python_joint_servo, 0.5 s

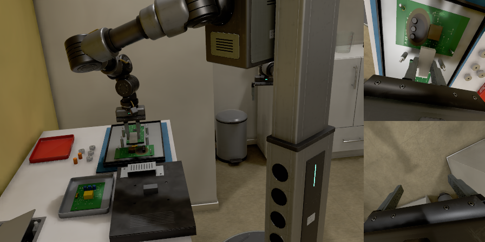R joints 11 10 27 86 20 -101 0, 425 -503 24, 0 0 -100, 74 68 0, 110. L joints 66 42 -99 100 -68 -22 111, 441 297 66, 0 0 -100, 56 83 0, 30. Torso joints 831. Base. Camera -717 955 645, 73 -57 -37, -63 -77 -6
right.servo_j([0.187, 0.169, 0.465, 1.506, 0.347, -1.761, -0.001])
right.gripper.move(0.110)
left.servo_j([1.158, 0.732, -1.735, 1.745, -1.180, -0.379, 1.941])
left.gripper.move(0.030)
torso.move(0.831)
base.move(0.000, 0.000, 0.000)

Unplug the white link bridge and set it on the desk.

right.servo_j([0.188, 0.169, 0.466, 1.503, 0.346, -1.759, -0.002])
left.servo_j([1.215, 0.953, -1.702, 1.753, -1.191, -0.278, 1.738])
left.gripper.move(0.000)
